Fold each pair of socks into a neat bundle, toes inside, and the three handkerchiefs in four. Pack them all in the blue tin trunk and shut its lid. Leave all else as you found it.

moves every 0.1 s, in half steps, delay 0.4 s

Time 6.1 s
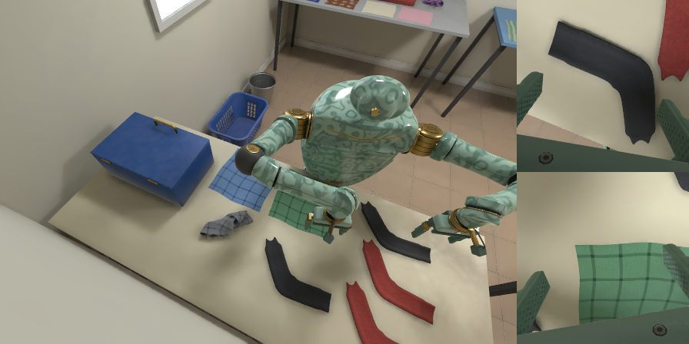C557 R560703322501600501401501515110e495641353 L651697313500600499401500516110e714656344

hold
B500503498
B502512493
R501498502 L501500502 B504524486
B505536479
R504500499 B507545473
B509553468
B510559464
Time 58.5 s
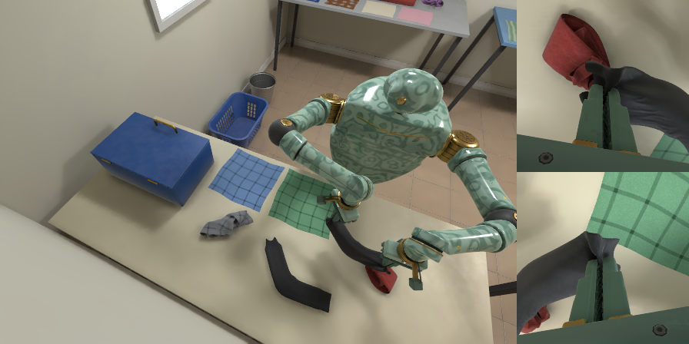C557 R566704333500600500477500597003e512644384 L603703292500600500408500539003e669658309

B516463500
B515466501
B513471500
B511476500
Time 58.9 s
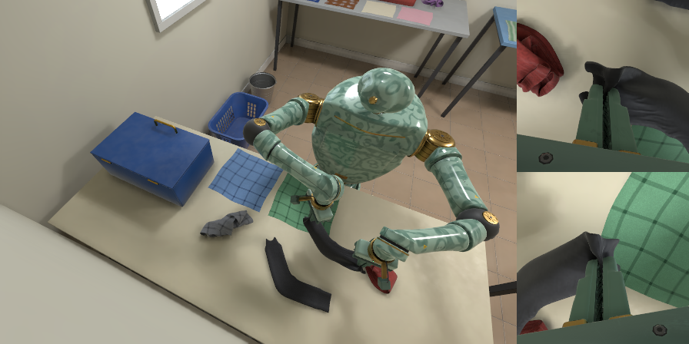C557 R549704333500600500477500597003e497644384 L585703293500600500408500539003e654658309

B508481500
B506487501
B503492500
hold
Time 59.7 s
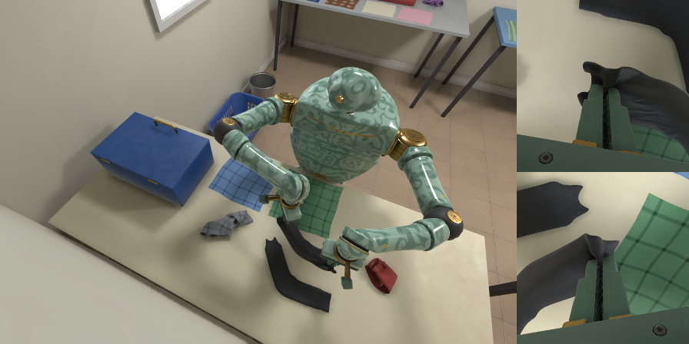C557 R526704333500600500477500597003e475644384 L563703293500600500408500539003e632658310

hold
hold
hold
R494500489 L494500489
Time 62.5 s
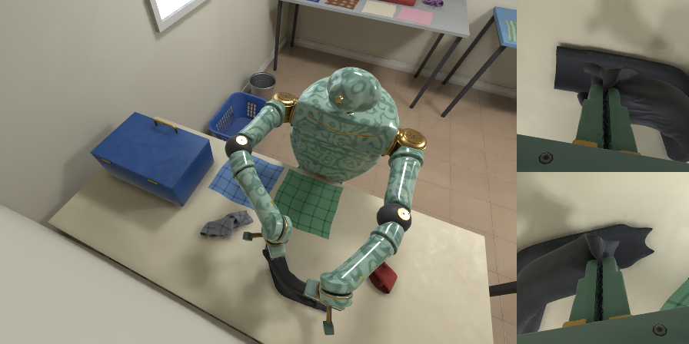C557 R514718308500600500476500597003e485653374 L550717268500600500407500537003e603666317

R505532503 L504532505
R505532506 L505534506
R506534508 L508532507
R509532508 L509532508
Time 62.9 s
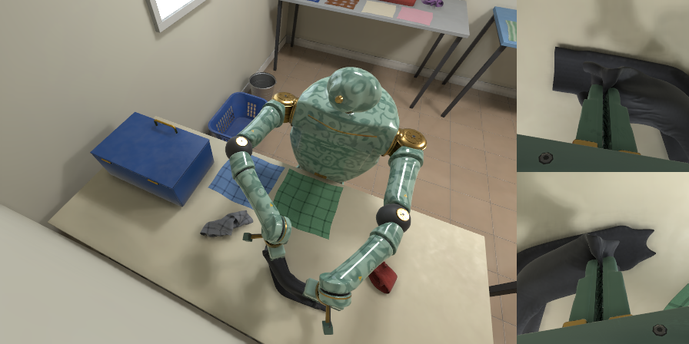C557 R514720308500600500476500597003e485655374 L550719268500600500407500537003e604667317

R510530510 L513532510
R511530511 L513530510
R513530513 L513530510
R511532511 L511530511
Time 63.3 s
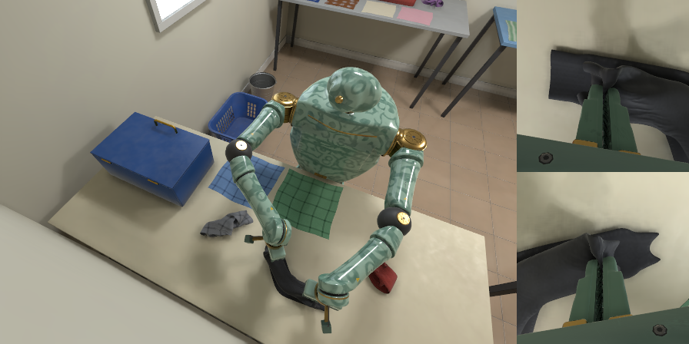C557 R515728309500600500476500597003e484660373 L552727269500600500407500537003e607672316

R509528511 L510526510
R506520508 L508518507
R504512505 L504510505
hold
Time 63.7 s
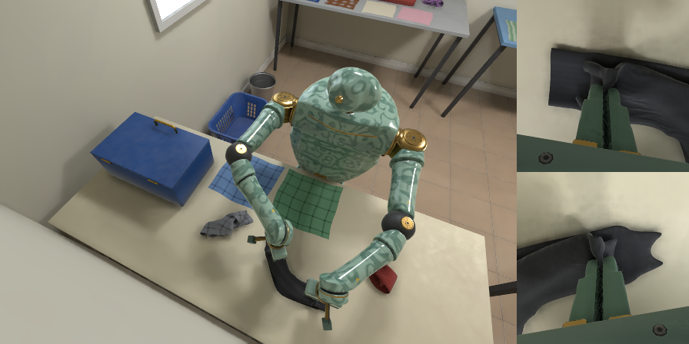C557 R517734311500600500476500597003e484662373 L554733271500600500407500537003e611676315

hold
R501500502500498500500
hold
R501500502500500500500
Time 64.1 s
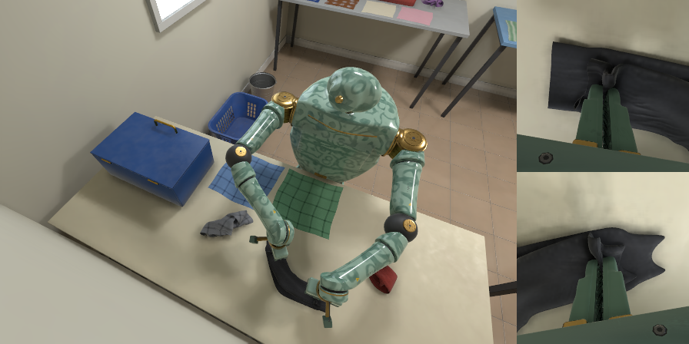C557 R519739313500600500476500597003e484665373 L555738272500600500407500537003e614678314

R499500506500500500539 L504502499500500500539
R497500515 L512502496
R496500521 L518500494
R495500519 L518500494
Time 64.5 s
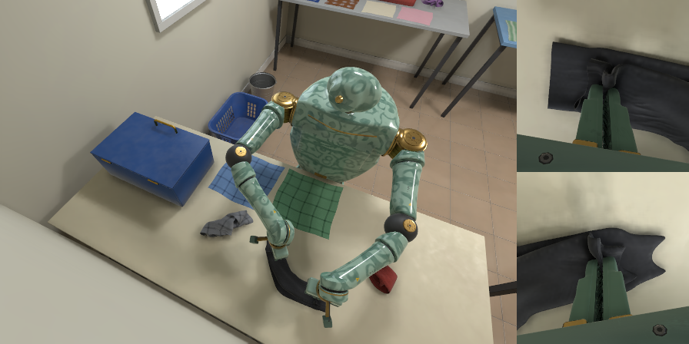C557 R519739313500600500475500597003e484665373 L555738272500600500407500537003e614678314

R495496516 L516496495
R497490512 L510488497
R499480508 L509478498
R499470506 L509468498
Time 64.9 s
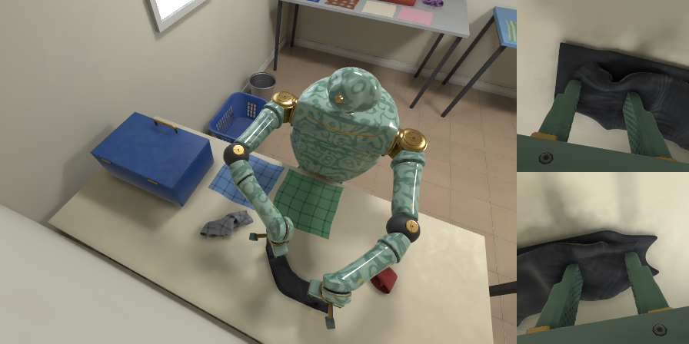C557 R518739316500600500475500597042e482665375 L558738271500600500407500537042e616678314

R501466504 L515462496
R501468502 L522460496
R501472502 L531462491
R501472502 L538464490
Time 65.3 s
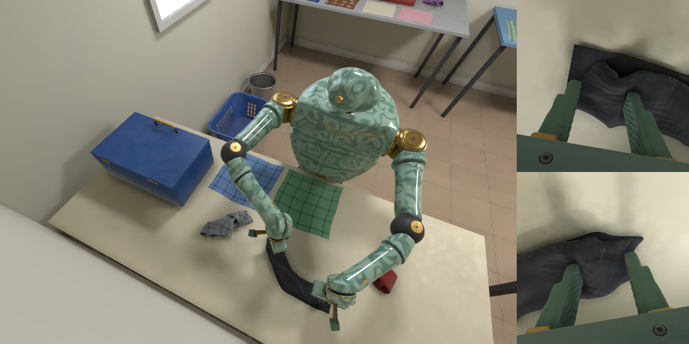C557 R518735318500600500475500597042e479662377 L560734270500600500407500537042e619677313

R501480502 L534470491
R500490500 L518484496
hold
hold
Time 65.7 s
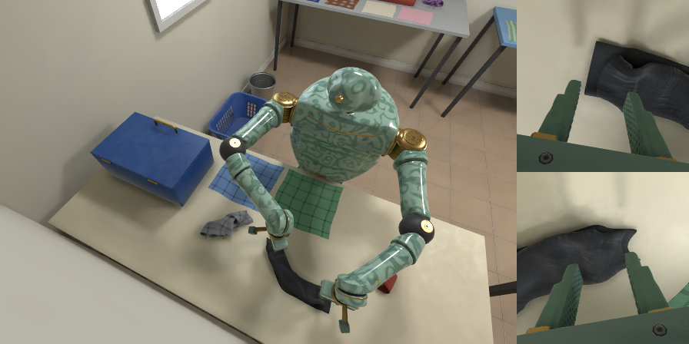C557 R518729318500600500475500597042e479659377 L566726268500600499407500537042e625673311

hold
R501504502 L501498502
R501512502
R503520500
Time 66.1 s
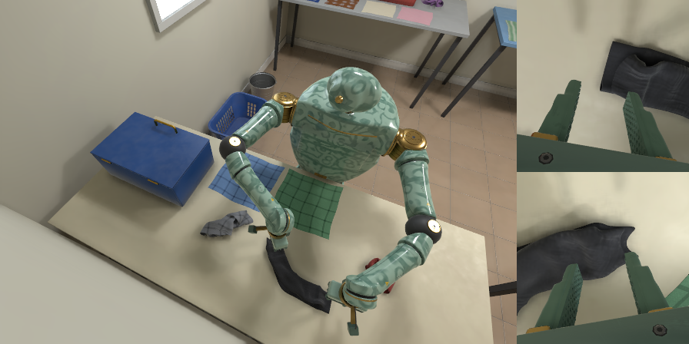C557 R518728318500600500475500597042e479658377 L568724268500600500407500537042e627672311

R503524500
R504526502500498500500
R504528502
R504526502
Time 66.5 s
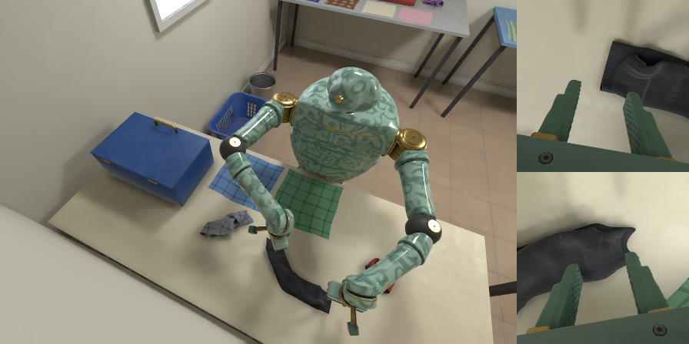C557 R518731318500600500475500597042e479659377 L569724268500600500407500537042e627672311

R504526502
R501520502
R501514502
hold
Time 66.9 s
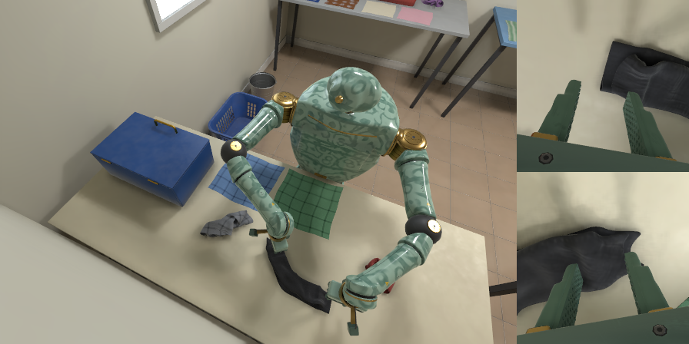C557 R519737318500600500474500597042e480663376 L569724268500600500407500537042e627672311

R501504502500498500500
hold
hold
hold
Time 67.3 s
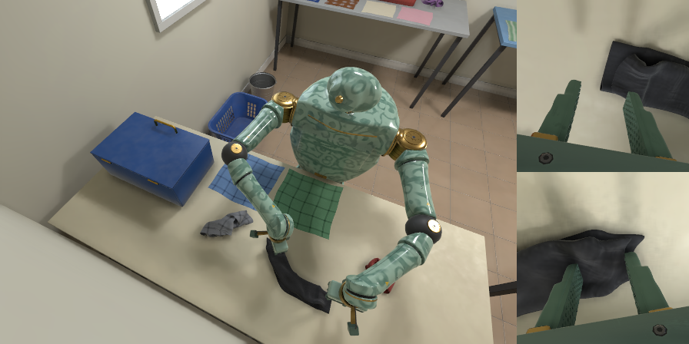C557 R519739318500600500475500597042e480664376 L569724268500600500407500537042e627672311

R500504500500500500497
hold
R500504500501500502497
R502504499
R502504499502500499497
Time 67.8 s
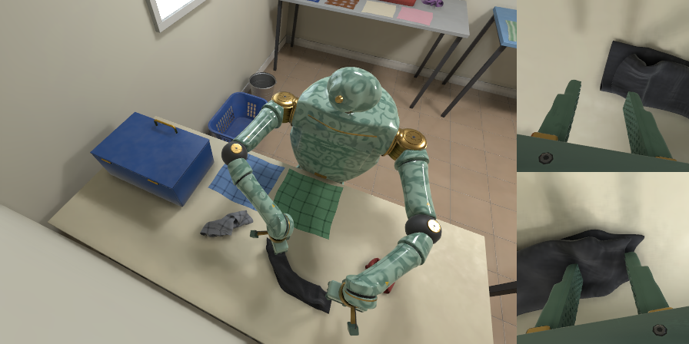C557 R519739318500600500474500596040e480664376 L569724268500600500407500537042e627672311

R500504497502500499500
R499504498500500500497
R502504499
R502504499501500502497
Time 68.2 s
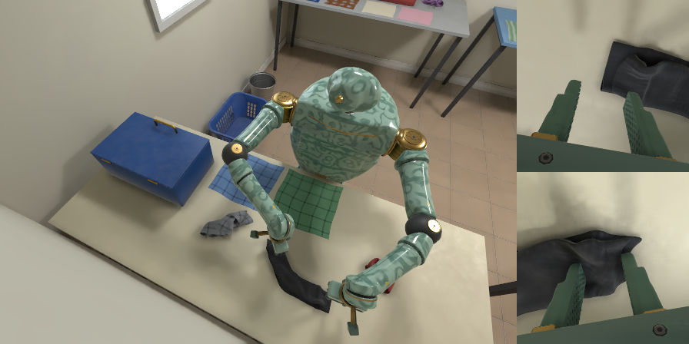C557 R519739318500600500474500596036e481664376 L569724268500600500407500537042e627672311

hold
R500504497500500500497
hold
R500504497500500500497
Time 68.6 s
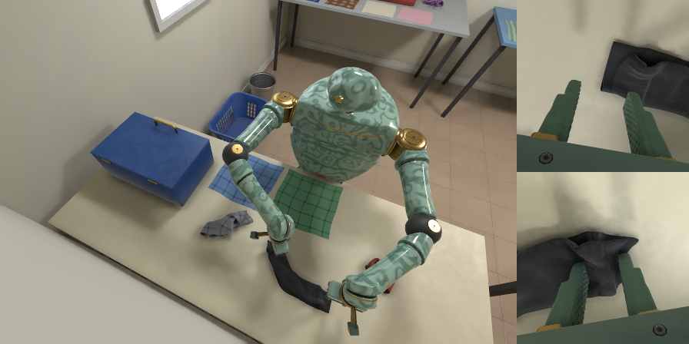C557 R519739317500600499474501597028e481665375 L569724268500600500407500537042e627672311

hold
R502504499503500500497
hold
R502504499500500500497
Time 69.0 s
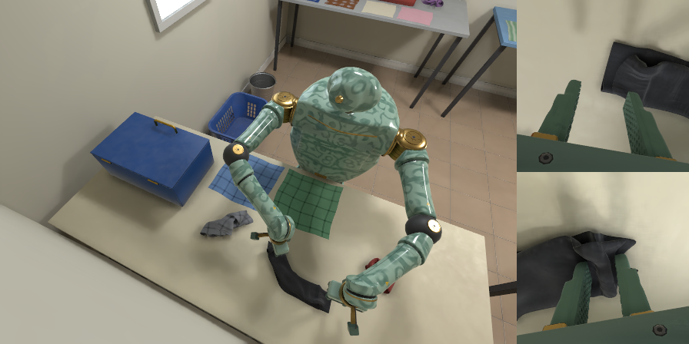C557 R519739316500600499474501597022e482665375 L569724268500600500407500537042e627672311

R500504497
R500504497500500500497
hold
R500504497500500500497
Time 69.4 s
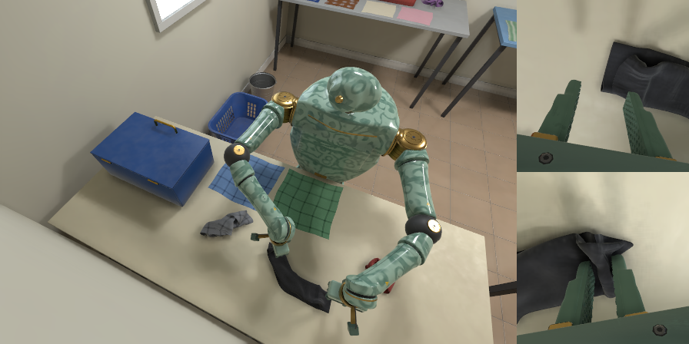C557 R520739315500600500474500597016e482665374 L569724268500600500407500537042e627672311

hold
R500504497501500502497
hold
R502504499500500500500
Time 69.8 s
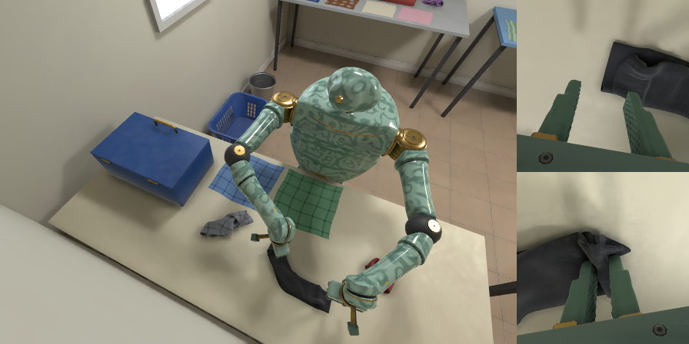C557 R520739315500600500474500597011e483665374 L569724268500600500407500537042e627672311

R502504499
hold
hold
hold
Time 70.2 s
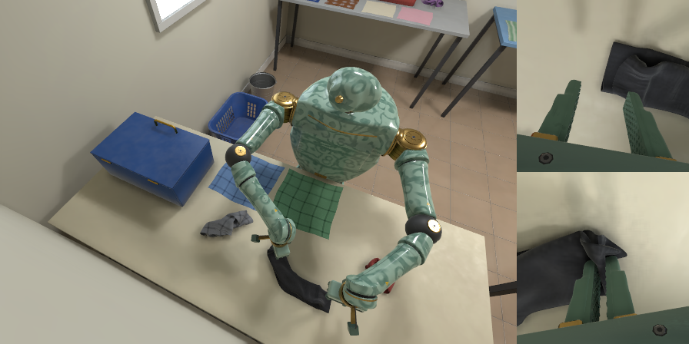C557 R520739314500600500474500597008e484665374 L569724268500600500407500537042e627672311

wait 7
R500504500500500500497
R500502500
R500498500
R500490497
R502480496
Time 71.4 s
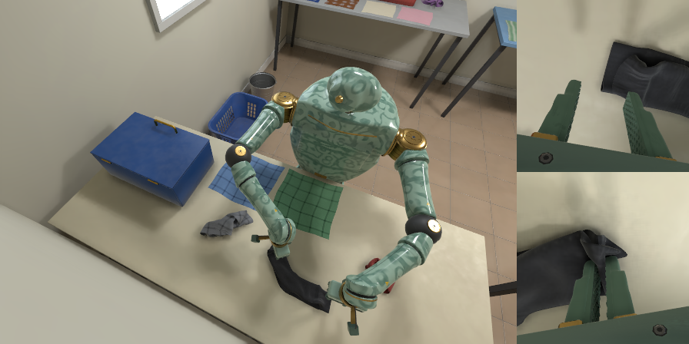C557 R520739314500600500474500597007e484665374 L569724268500600500407500537042e627672311

R504472492
R504468489
R506464485500498500500
R507466479500496500500
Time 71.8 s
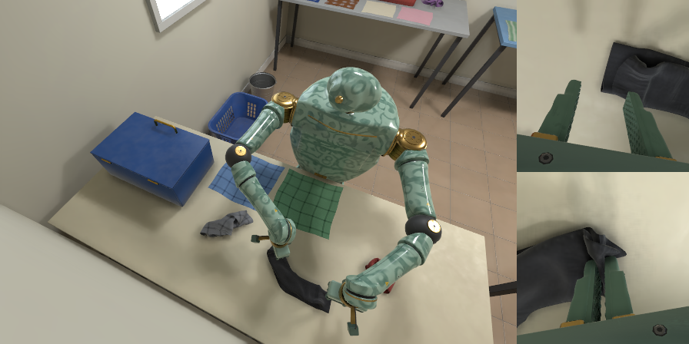C557 R520737313500600500474500597006e484664373 L569724268500600500407500537042e627672311

R510468474500494500500
R511474469500492500500
R513482467500490500500
R514490466500486500500
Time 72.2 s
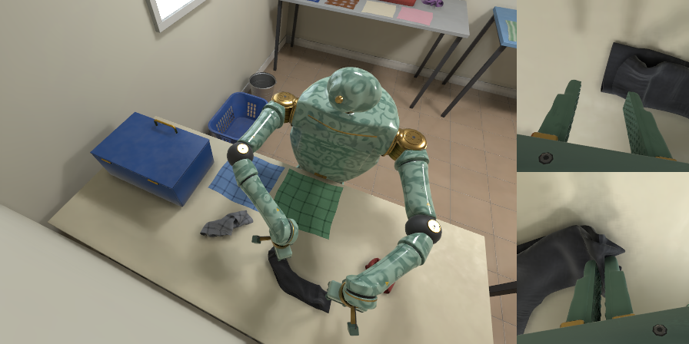C557 R521730310500600500473500596006e487660372 L569724268500600500407500537042e627672311

R515494463500484500500
R517496464500484500500
R520498464498484501500
R519506465498484501500
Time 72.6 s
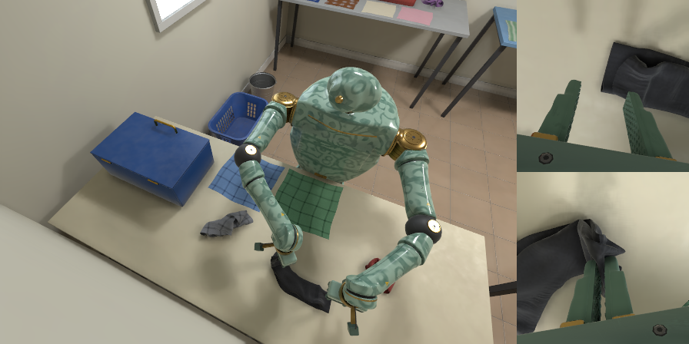C557 R523727304500600500467500594006e492659369 L569724268500600500407500537042e627672311

R517516466500486500500
R517522469500488500500
R516524475498488501500
R512524483498492501500
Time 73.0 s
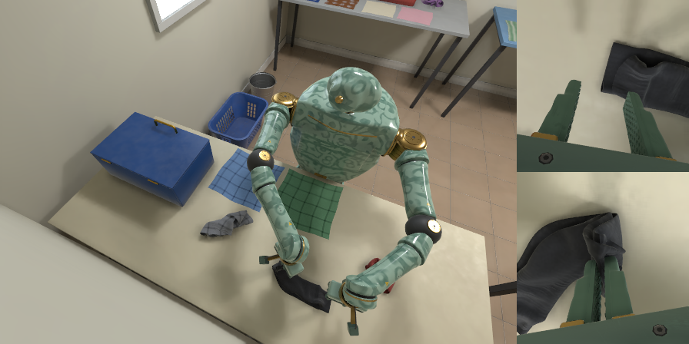C557 R527727295500600500455500589006e506661363 L569724268500600500407500537042e627672311

R508524491497496500500
R505516496
R502504499
hold
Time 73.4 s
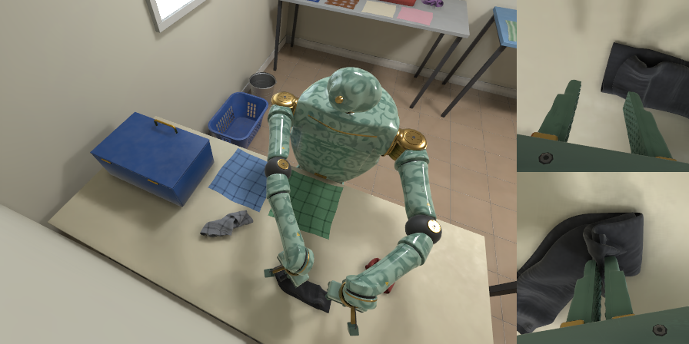C557 R530732289500600501448500585006e522668361 L569724268500600500407500537042e627672311

hold
hold
hold
hold
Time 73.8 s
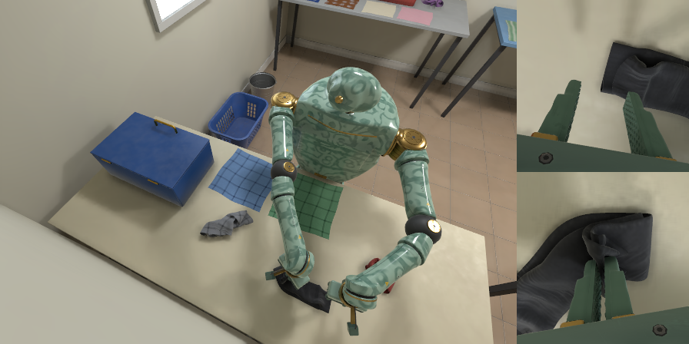C557 R531734289500600500448501585006e523670361 L569724268500600500407500537042e627672311

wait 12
R502496496496498501526
R504492492493498501500
R505482494492498499500
R503470498
R501458502497500500500
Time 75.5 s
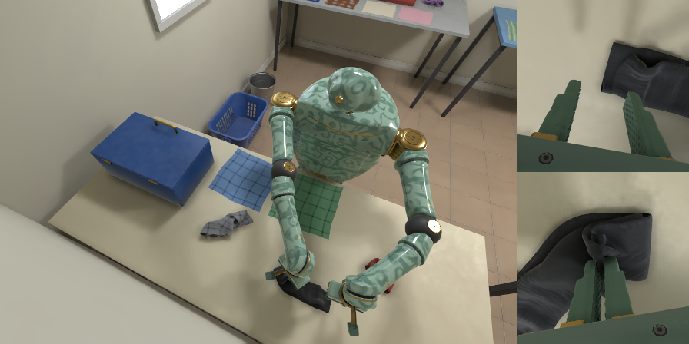C557 R531734289500600499448501585006e523670361 L569724268500600500407500537042e627672311

R498452507
R486448521503502500500
R474448535504504499500
R466452547504504499500
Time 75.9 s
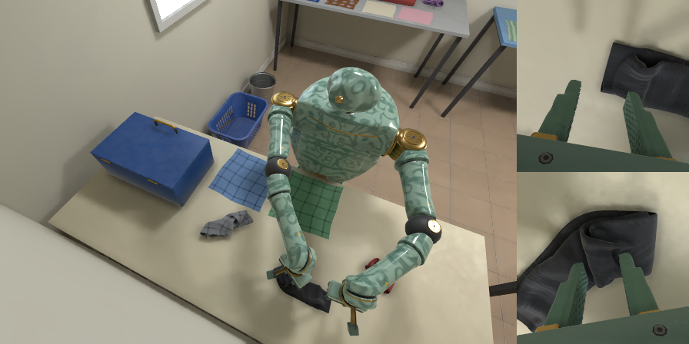C557 R531728287500600494447505584032e517665361 L569724268500600500407500537042e627672311

R463458557504506499500
R457464569506506501500
R452468578506506501500
R448474583504506499500
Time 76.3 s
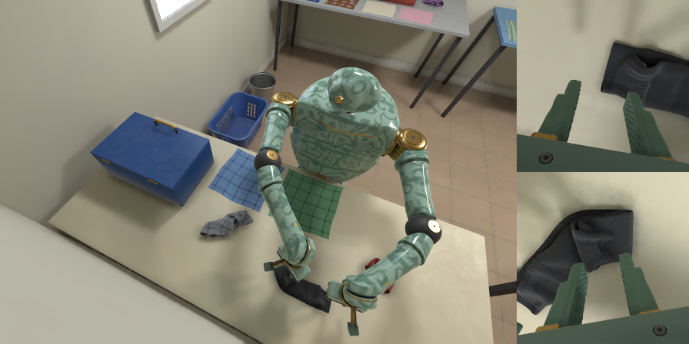C557 R528719292500600496448504585032e509658363 L569724268500600500407500537042e627672311

R450478585504508499500
R452482585503508500500
R454486584503506500500
R456488583503506500500
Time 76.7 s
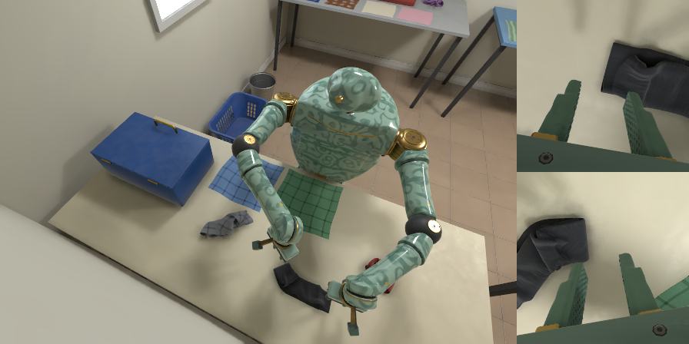C557 R518711309500600499452501588032e486648374 L569724268500600500407500537042e627672311

R456490583503508500500
R457494584503508500500
R460496579502506499500
R475498552
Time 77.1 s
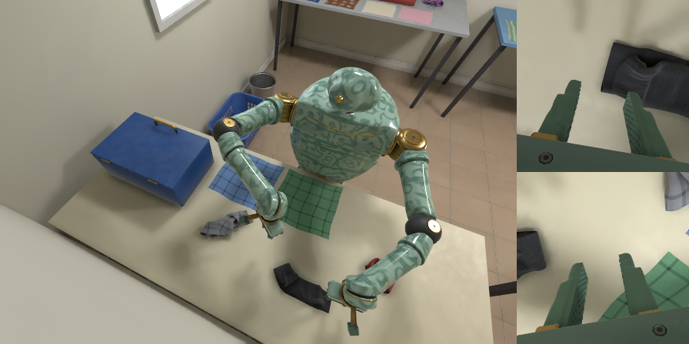C557 R509708324500600499456501590032e474645385 L569724268500600500407500537042e627672311

R490500520
hold
hold
L491506502501502502495
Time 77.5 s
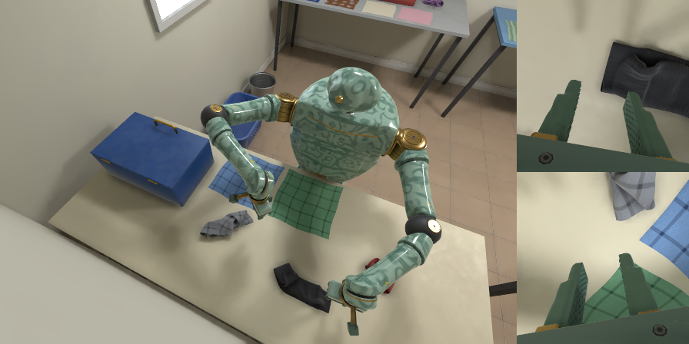C557 R501707340500600499460501592032e463643400 L568724268500600500407500537042e627672311

L484514502502504503500
L480520503501504504500
L480520503501502504500
L480518503502502506500
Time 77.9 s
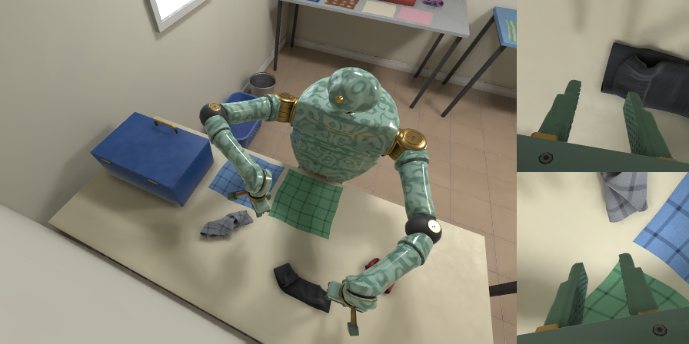C557 R500707341500600500460500592032e461643402 L568725268500600500407500537041e627672311

L481516502501504504500
L488510501
hold
hold
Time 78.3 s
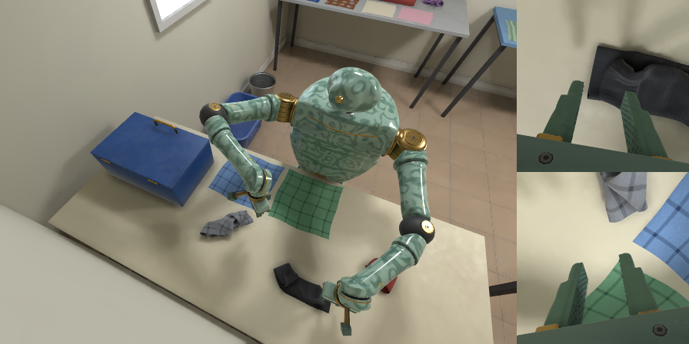C557 R500707341500600500460500592032e461643402 L564729268496600502408496539037e622675312

hold
L501504502
L501510502
L501518502
L500522500
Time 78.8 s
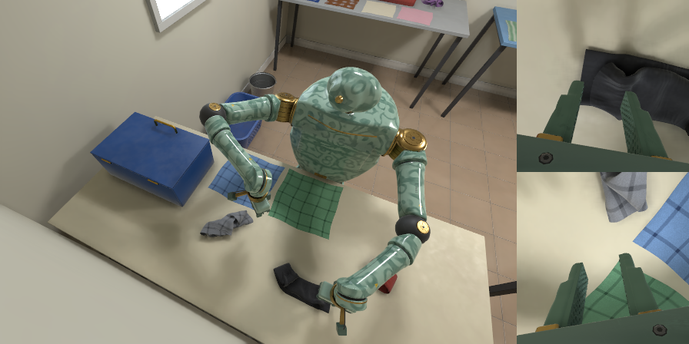C557 R500707341500600500460500592032e461643402 L562731268495600502409495541037e621676312

L501524502
L501524502
L501518502
L501512502
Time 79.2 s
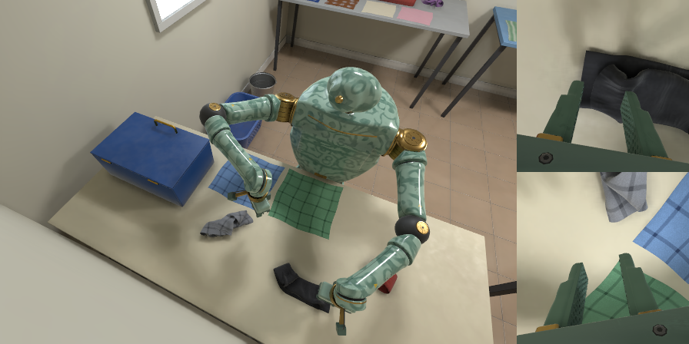C557 R500707341500600500460500592032e461643402 L562734268495600502409495541037e621678312

L501506502
hold
hold
L501504502502500499497
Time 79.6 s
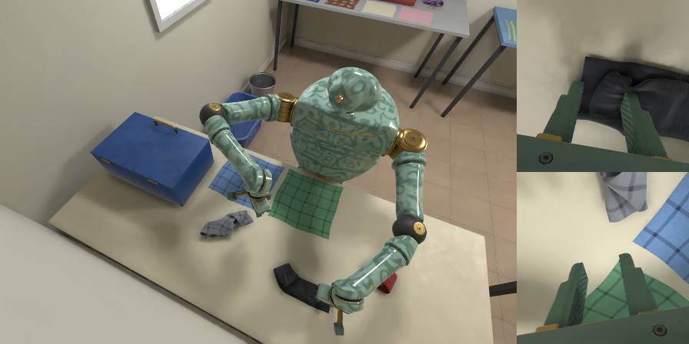C557 R500707341500600500460500592032e461643402 L562738268495600502409495541037e621679313

L498504501
L497504502500500500497
hold
L500504503500500500497
hold
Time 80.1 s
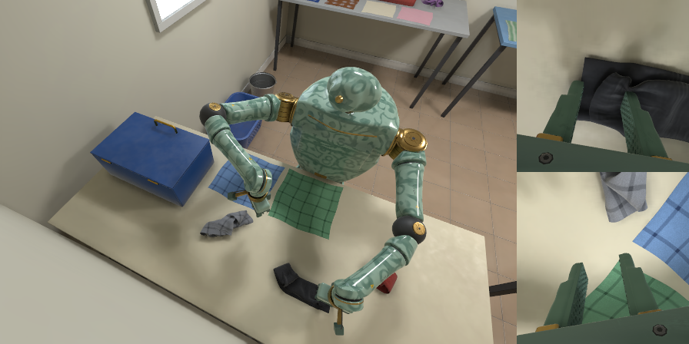C557 R500707341500600500460500592032e461643402 L562738268495600502409495541035e621680313

L497506502500500500497
hold
L498504504502498499497
hold
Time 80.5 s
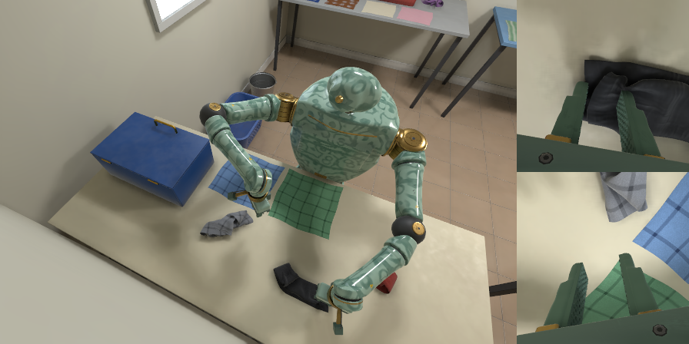C557 R501707341500600500460500592032e461643402 L561738269495600502409495541029e620680313

L498506501500500500497
L497504502
L498504504500500500497
hold
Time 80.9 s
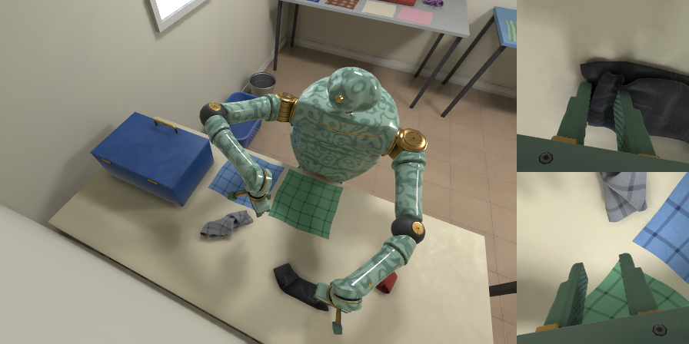C557 R500707341500600500460500592032e461643402 L561738269495600502409495540023e620680313

L500506503502500499497
L497506502
L497506502500500497497
hold
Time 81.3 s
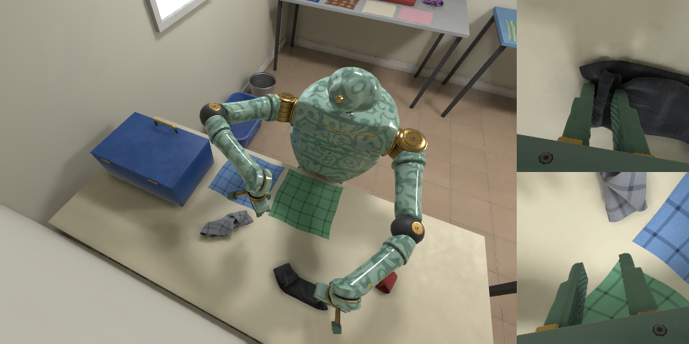C557 R501707341500600500460500592032e461643402 L560738269494600502409494541018e620680313

L498506504500500500497
hold
L500506503500500500497
L497506502
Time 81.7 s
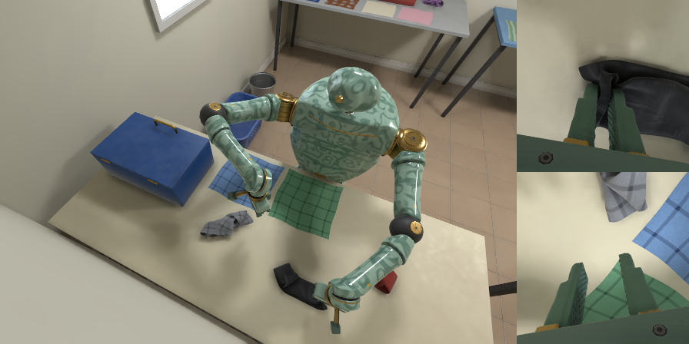C557 R501707341500600500460500592032e461643402 L560738269495600502409495541012e618680313

L497506502
hold
L500506503
L500506503502500499508
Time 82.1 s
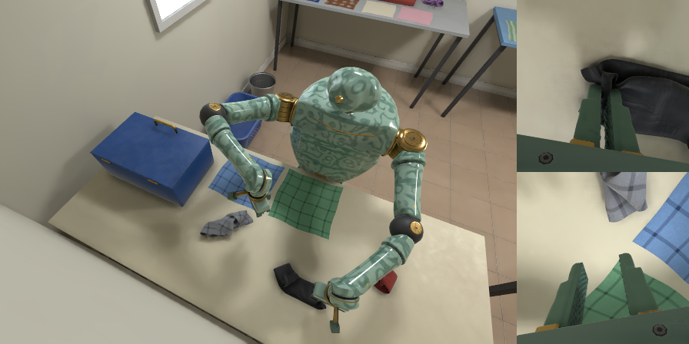C557 R501707341500600500460500592032e461643402 L559738270495600502409494541006e619680313

hold
hold
L500506503500500500500
hold
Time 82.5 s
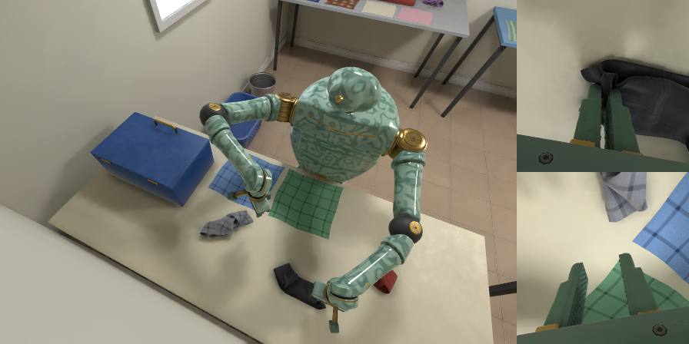C557 R501707341500600500460500592032e461643402 L559738270495600502409495541006e618680313

hold
L501504502500500500504
L501502502
L500498503
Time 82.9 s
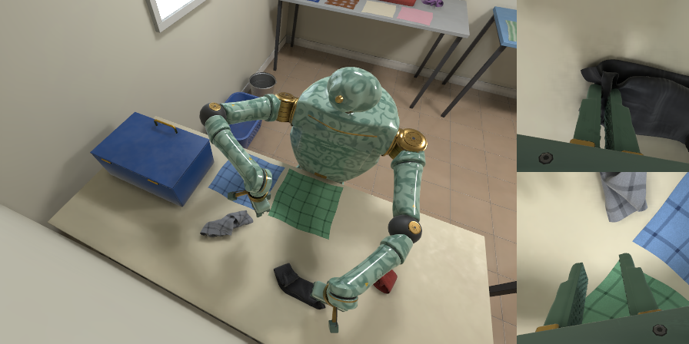C557 R501707341500600500460500592032e461643402 L559738270495600502409495541006e618679313

L500490503
L497478502499500496500
L494468505498502494500
L488462507498502494500
